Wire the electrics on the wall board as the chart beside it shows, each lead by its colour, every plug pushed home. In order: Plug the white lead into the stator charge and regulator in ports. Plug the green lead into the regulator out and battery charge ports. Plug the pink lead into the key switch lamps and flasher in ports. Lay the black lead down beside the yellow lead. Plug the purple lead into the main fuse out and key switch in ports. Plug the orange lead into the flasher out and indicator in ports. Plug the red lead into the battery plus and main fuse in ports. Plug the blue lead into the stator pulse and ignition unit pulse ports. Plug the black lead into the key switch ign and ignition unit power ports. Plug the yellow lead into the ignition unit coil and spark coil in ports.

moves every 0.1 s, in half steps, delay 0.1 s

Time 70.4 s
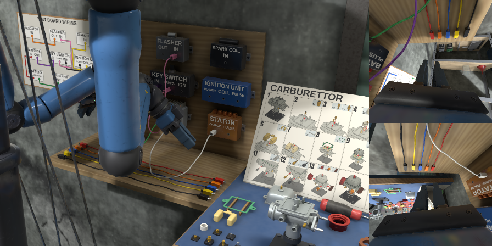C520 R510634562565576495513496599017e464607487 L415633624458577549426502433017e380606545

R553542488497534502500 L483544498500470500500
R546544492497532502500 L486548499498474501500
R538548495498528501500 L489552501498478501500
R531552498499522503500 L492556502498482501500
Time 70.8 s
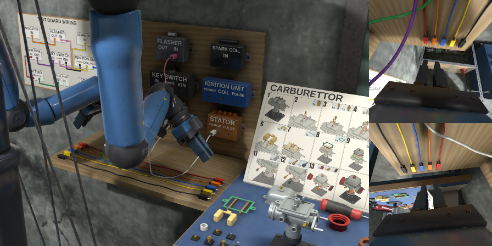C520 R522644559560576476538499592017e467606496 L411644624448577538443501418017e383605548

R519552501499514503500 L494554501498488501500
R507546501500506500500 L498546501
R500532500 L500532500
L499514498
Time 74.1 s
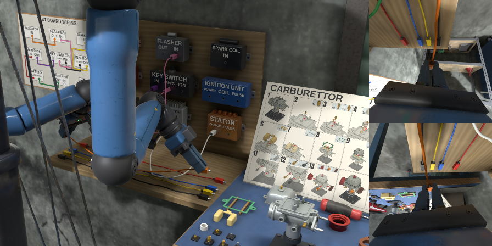C520 R514643544563577487520500598012e462607476 L402643607457577547427501432012e366607533

R445442540497462499500 L515446503498538501500
R443436553497462499500 L523440512499538503500
R443432562500462500500 L529436518501538502500
R442430569500464500500 L531434522502536499500
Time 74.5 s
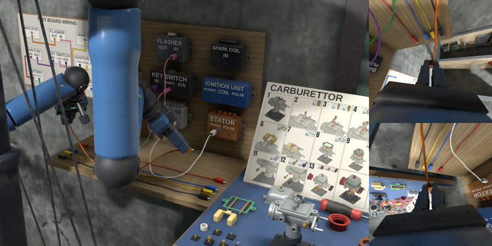C520 R502630553565576505491501600012e464606472 L406631608471577557410500456012e360606529

R442430572500464500500 L530434525502536499500
R444430573500464500500 L532434528500536500500
R448430575500462500500 L535434529500538500500
R449432577500462500500 L536434531500538500500
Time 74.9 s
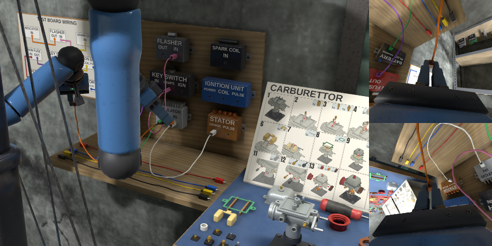C520 R489614568561576523464501593012e464607483 L413616614489577563402500482012e363607531

R452432578502462499500 L536432531500536500500
R455432578502462499500 L535432533502536499500
R462434579503462501500 L536432535502536499500
R467436580501462502500 L538432538500536500500
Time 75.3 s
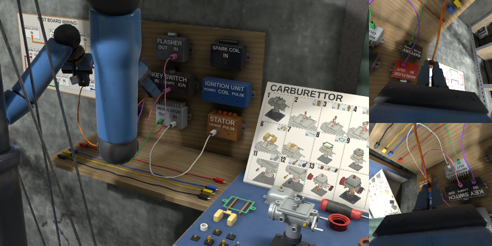C520 R479599586552576540439501579012e461606499 L420601621507576564401501511012e371607538

R476436584500464500500 L541432541500536500500
R484438589498464501500 L544434546500536500500
R494446591499466503500 L544440553500532500500
R504454589499472503500 L544448558500528500500
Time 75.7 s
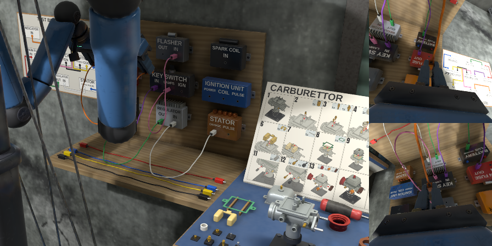C520 R474586605538576552419501559012e459600518 L430587630524576560407501537012e383605553

R516470581500482500500 L541466557500518500500
R522484568500490500500 L536480556500510500500
R523492554 L530490550
R523496540 L524496539
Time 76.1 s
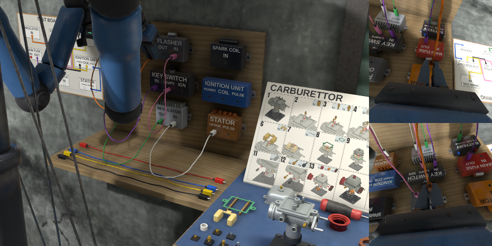C520 R478580622531577555413501549012e461593533 L438580643531577556412500548012e392599568

R514500522 L512500521
L503498505
hold
hold
